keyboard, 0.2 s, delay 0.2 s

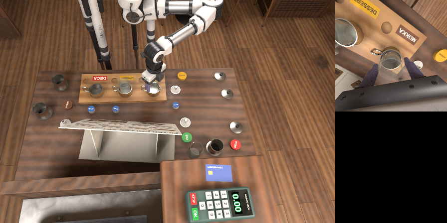R -1 890 589, 1 100 -1, 65 0 76, 70. Base. Camera 973, 7 89 45, 100 -7 0

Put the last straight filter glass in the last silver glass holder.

> d2 r21 s1
